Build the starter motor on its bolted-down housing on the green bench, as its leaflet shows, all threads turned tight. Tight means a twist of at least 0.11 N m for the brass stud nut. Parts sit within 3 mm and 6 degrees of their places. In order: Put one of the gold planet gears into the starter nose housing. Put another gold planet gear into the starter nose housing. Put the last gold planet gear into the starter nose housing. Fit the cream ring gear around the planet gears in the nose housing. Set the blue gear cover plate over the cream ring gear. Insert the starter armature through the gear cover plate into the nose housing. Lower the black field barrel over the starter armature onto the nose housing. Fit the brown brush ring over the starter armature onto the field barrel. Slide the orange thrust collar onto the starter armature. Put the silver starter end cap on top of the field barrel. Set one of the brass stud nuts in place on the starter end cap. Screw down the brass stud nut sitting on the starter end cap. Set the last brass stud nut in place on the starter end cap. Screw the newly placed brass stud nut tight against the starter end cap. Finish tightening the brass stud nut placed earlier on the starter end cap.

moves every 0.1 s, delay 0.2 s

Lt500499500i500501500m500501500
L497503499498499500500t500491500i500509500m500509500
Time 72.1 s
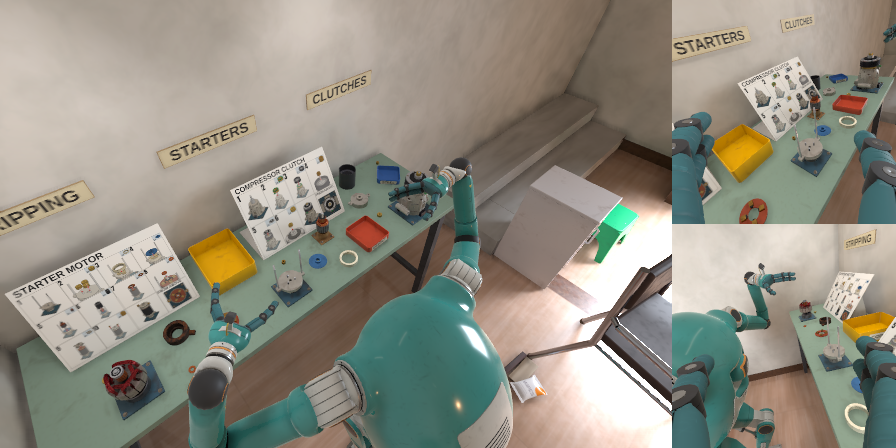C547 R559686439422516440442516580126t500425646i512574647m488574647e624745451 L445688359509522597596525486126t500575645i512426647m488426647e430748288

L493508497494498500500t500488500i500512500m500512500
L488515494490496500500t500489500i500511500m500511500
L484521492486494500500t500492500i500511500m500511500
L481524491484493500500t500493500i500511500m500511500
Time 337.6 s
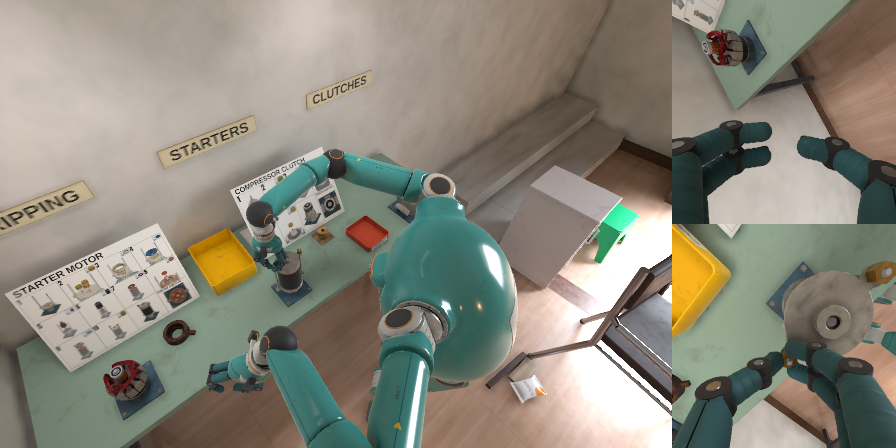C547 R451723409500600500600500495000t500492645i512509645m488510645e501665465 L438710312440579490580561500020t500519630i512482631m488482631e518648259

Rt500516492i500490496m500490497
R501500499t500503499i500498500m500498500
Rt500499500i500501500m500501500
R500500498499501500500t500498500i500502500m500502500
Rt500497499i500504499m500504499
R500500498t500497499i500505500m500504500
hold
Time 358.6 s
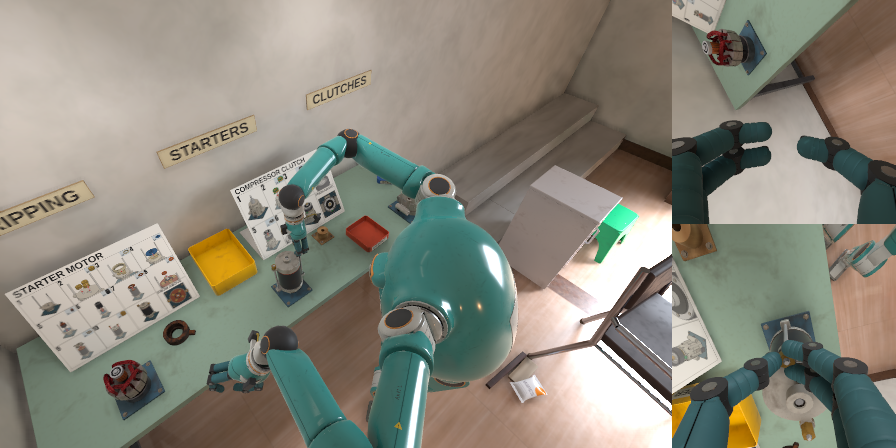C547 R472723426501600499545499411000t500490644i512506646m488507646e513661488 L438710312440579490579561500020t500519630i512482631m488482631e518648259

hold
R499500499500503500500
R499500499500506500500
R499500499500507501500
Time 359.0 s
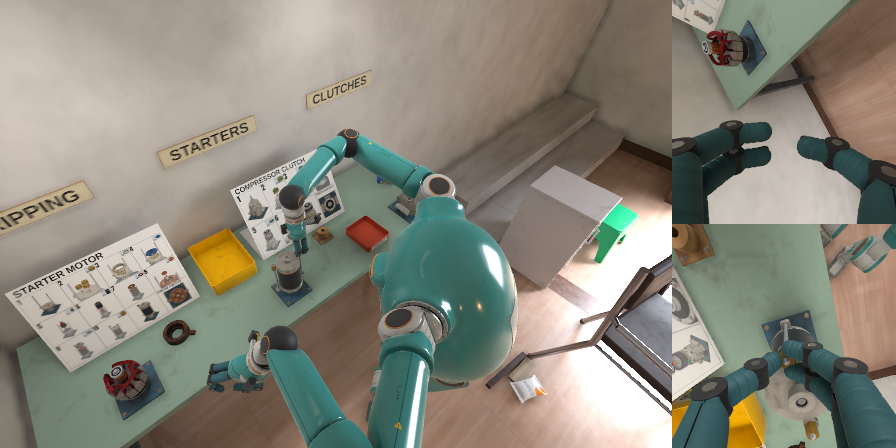C547 R472723426501600500543499410000t500490644i512506646m488507646e513661488 L438710312440579490579561500020t500519630i512482631m488482631e518648260

R499500499499506501500i500487494
R499500499499504501500
hold
hold
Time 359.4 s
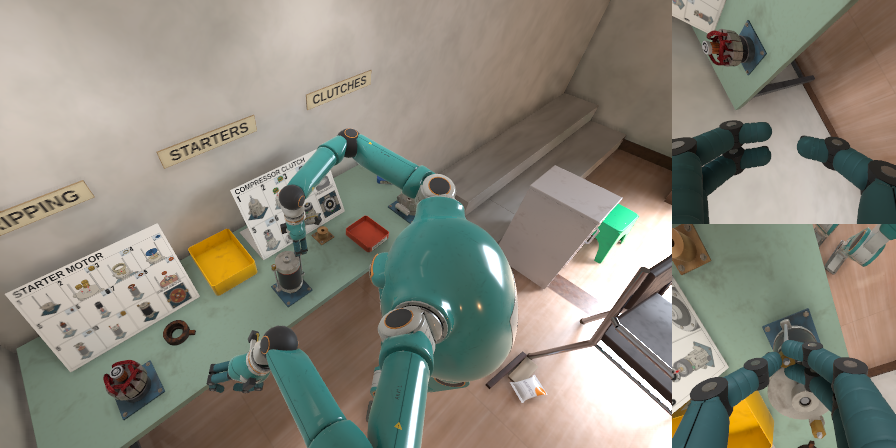C547 R472723426501600499535499406000t500490644i512506646m488507646e513661488 L438710312440579490579561500020t500519630i512482631m488482631e518648259

hold
hold
R498500498500504500500
R498500498500508500500
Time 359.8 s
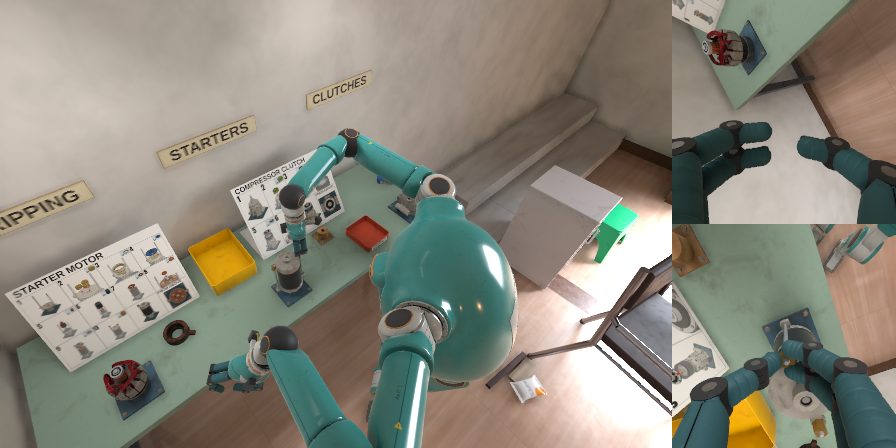C547 R472723426500600499534499406000t500490644i512506646m488507646e513661488 L438710312440579490579561500020t500519630i512482631m488482631e518648260

R499500499500509501500
R498500499500508501500
R498500499500505501500
hold
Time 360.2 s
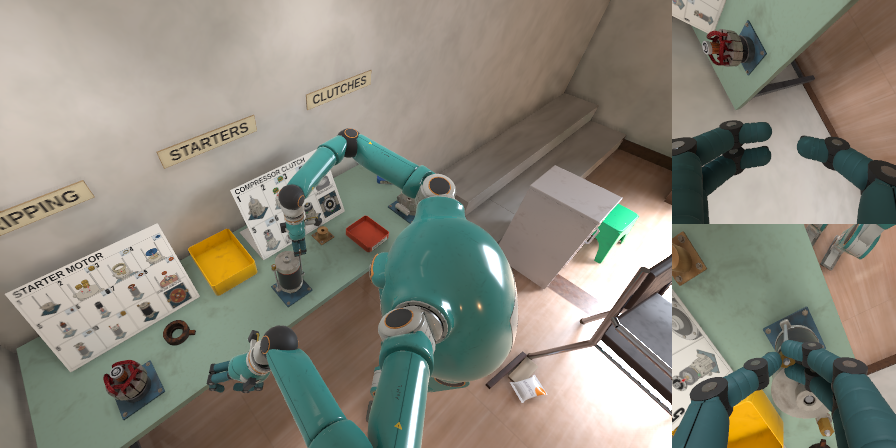C547 R472723426501600499525499403000t500489644i512506646m488508646e513661488 L438710312440579490579561500020t500519630i512482631m488482631e518648260

R500500500500499500500i500489495m500478488
hold
hold
hold
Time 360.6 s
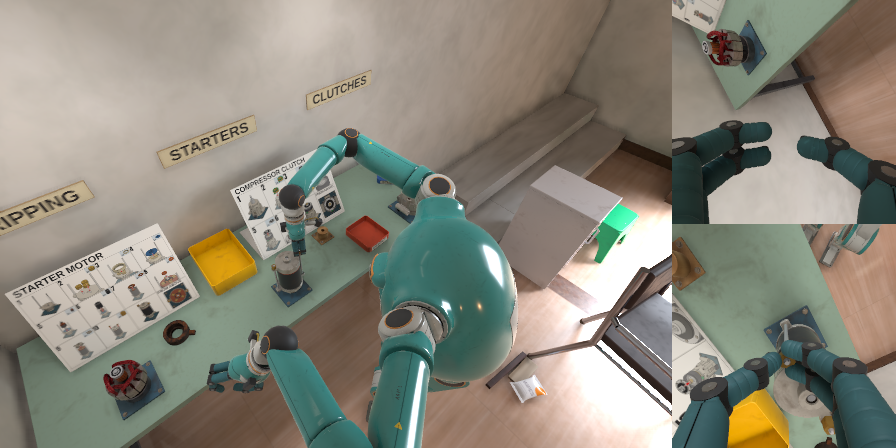C547 R472723426501600499524499403000t500490644i512506646m488508646e513661488 L438710312440579490580561500020t500519630i512482631m488482631e518649259

R500500499500501500500
Rt500515493i500493497m500486493
Rt500503499i500499500m500497499
R499500500t500499500i500501500m500501500
Rt500498500i500503500m500502500
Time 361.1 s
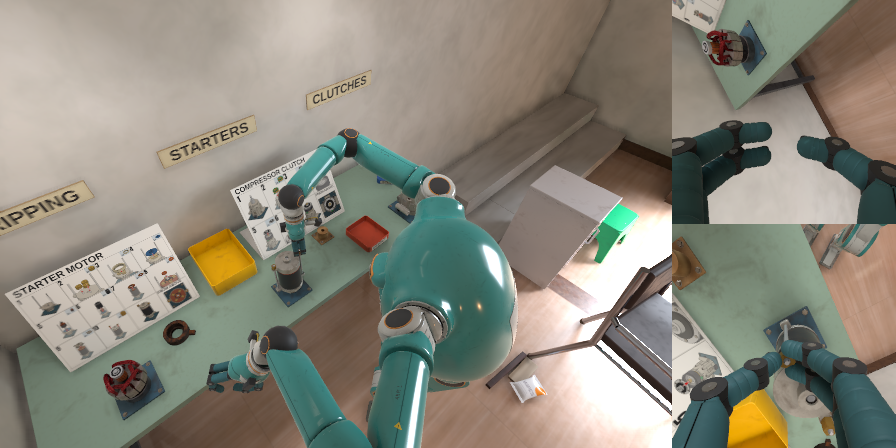C547 R472723426501600499524499403002t500488645i512506646m488509646e513661488 L438710312440579490579561500020t500519630i512482631m488482631e518648260

Rt500497500i500504500m500503500
Rt500495499i500509500m500505500
Rt500494500i500511501m500507501
Rt500498501i500512501m500507501
Rt500500501i500508500m500506501
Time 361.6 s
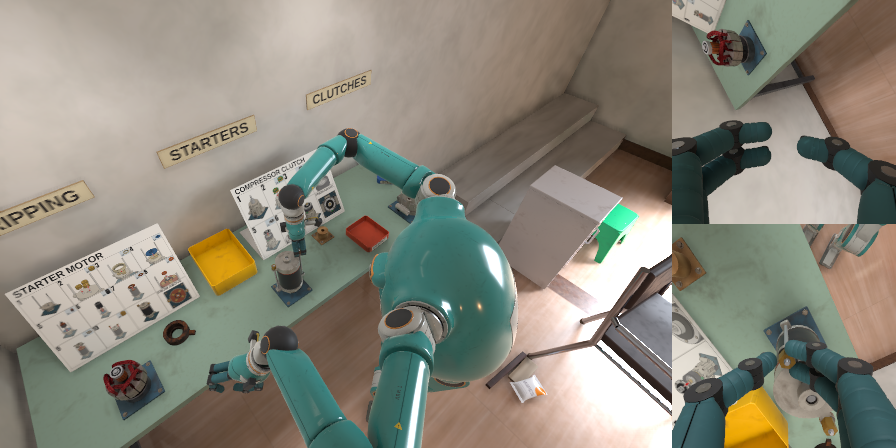C547 R472723426501600499524499403014t500483645i512513646m488514646e513661488 L438710312440579490579561500020t500519630i512482631m488482631e518648259

Ri500502500m500505501
R501498500i500498500
R501493500
R501484502501500501500t500499500m500500501
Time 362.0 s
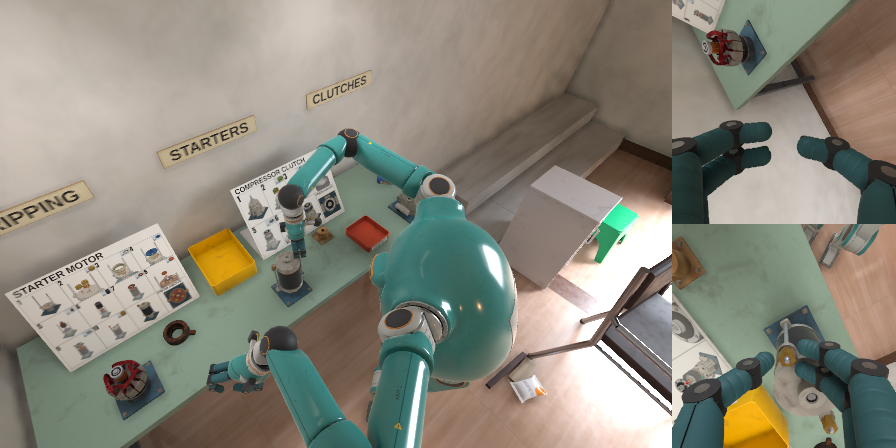C547 R472723426501600499524499403019t500482646i512519647m488519647e513661488 L438710312440579490580561500020t500519630i512482631m488482631e518649259

R502475507501500503500m500498500
R506470516502500506500t500493500i500506500m500504499
R511471530504500511500t500485500i500515500m500513499
R514473540506500514500t500478500i500522500m500521500
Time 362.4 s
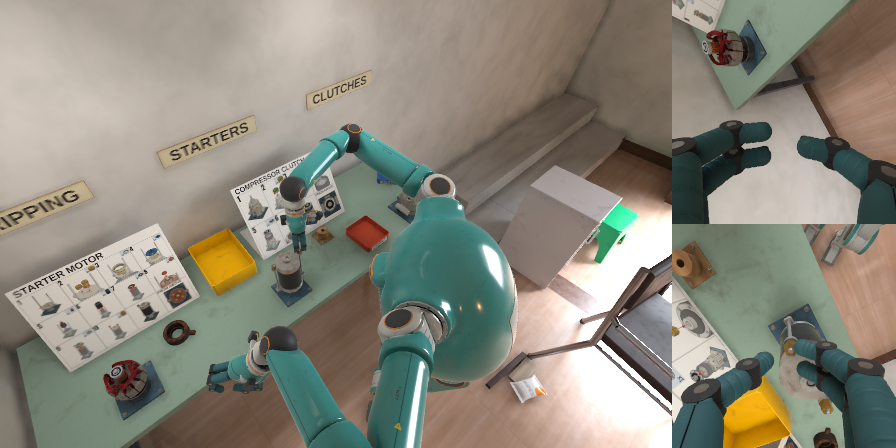C547 R473713429496600501524502403021t500480646i512518647m488519647e516655491 L438710312440579490579561500020t500519630i512482631m488482631e518648259

R516474544507500516500t500475500i500525500m500525500
R516476545507500516500m500518500
R515477545507500516500
R515477545508500516500
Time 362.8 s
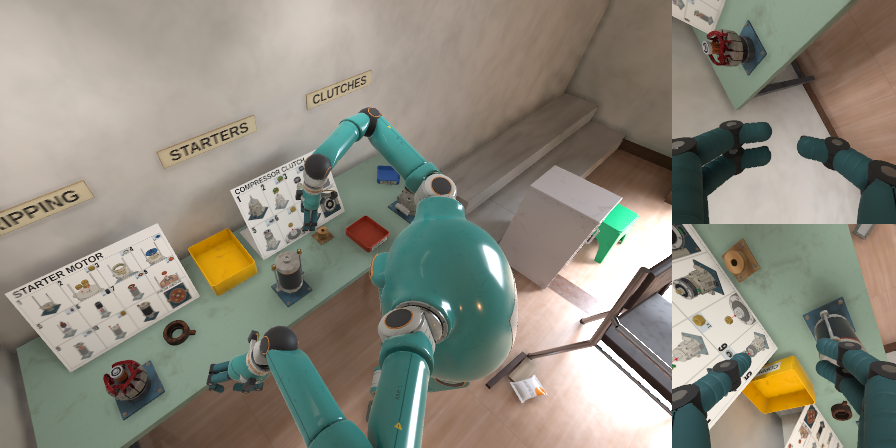C547 R479702448473596511522517404073t500454646i512544647m488544647e534649505 L438710312440579490579561500020t500519630i512482631m488482631e518648260

R516477545508500517500e555496524
R516477545507500517500e560497520
R516478544507500516500
R514479540506500514500
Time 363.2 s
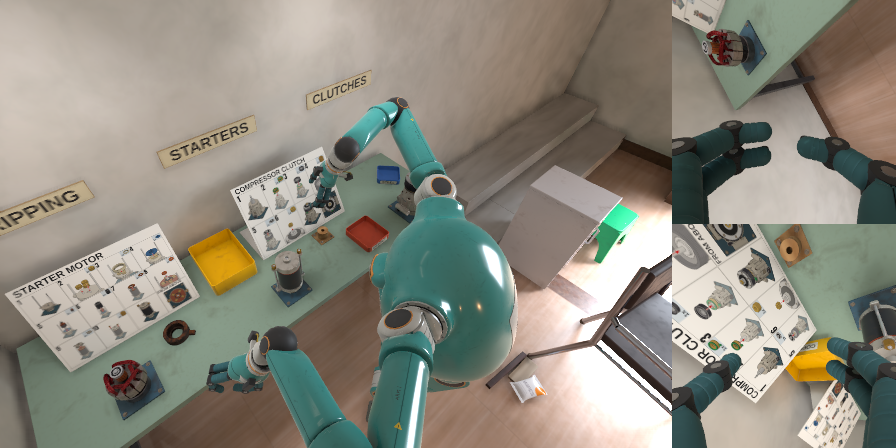C547 R486692468450584521515533407079t500451646i512548647m488548647e559647515 L438710312440579490580561500020t500519630i512482631m488482631e518649260

R511486531505501511500
R507490521504501508500
R503495510
hold
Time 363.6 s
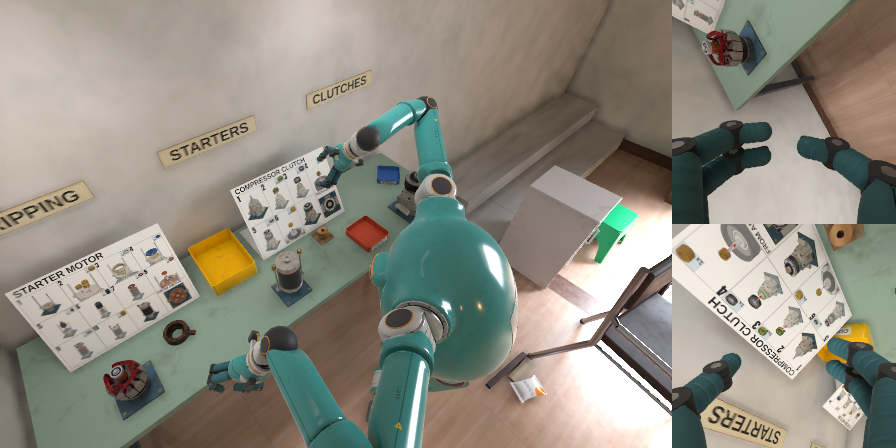C547 R491684482436572528508542410080t500451646i512548647m488548647e580649519 L438710312440579490580561500020t500519630i512482631m488482631e518648259

R499500500500500500500
hold
hold
hold
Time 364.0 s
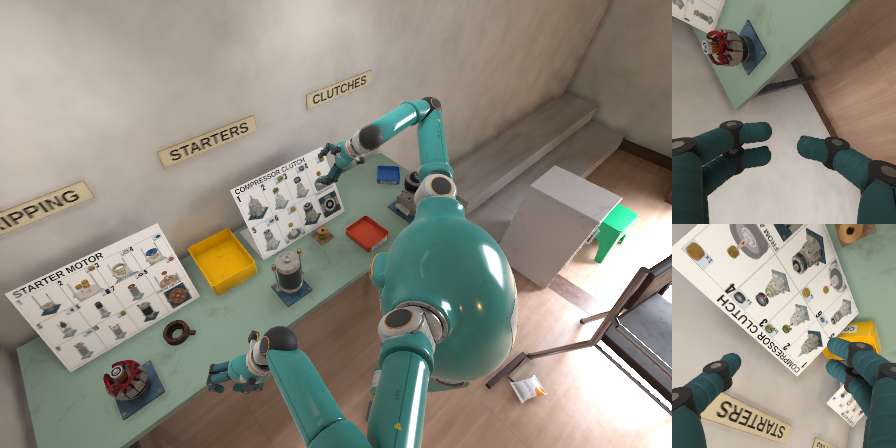C547 R491684482435571528508543410080t500451646i512548647m488548647e581650519 L438710312440579490580561500020t500519630i512482631m488482631e518648259

hold
hold
hold
hold
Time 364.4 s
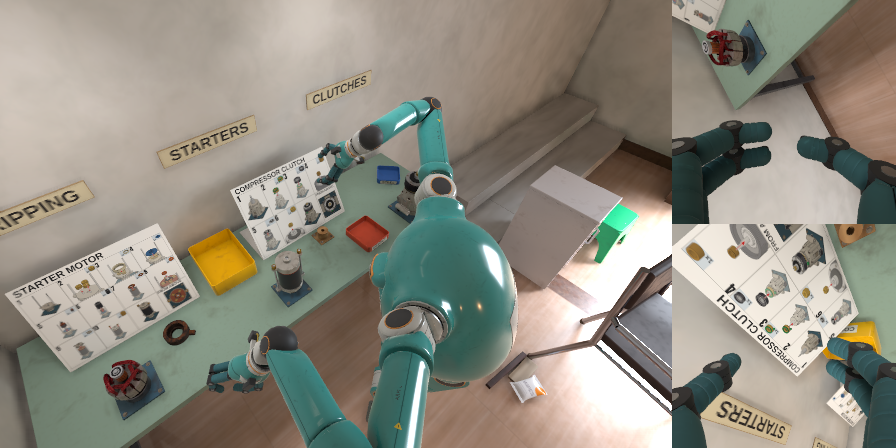C547 R491684482435571528508543410080t500451646i512548647m488548647e581650519 L438710312440579490579561500020t500519630i512482631m488482631e518648259

done
